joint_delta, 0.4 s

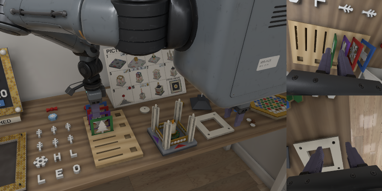R joints 66 60 -122 120 -45 -35 50, 240 -289 66, 0 0 -100, -100 1 0, 56. L joints 88 45 -124 103 -55 -9 52, 425 275 134, 0 0 -100, 100 -5 0, 20. Torso joints 670. Base. Camera -377 420 749, 76 -34 -55, -40 -92 2

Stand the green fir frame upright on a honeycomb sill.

R499499500498502500499501 L456488506467527478486500 T501 B500500500
